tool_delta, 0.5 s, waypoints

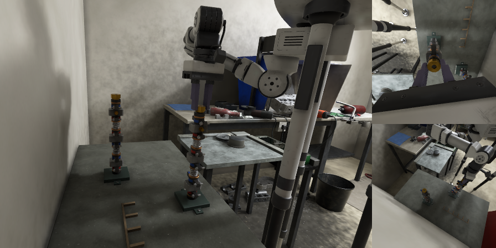R 49 92 582, 0 100 0, -84 0 -54, 31. Base. Camera 1167, 2 25 97, 100 -8 0

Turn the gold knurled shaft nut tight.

R499500501500500627492 B500500500
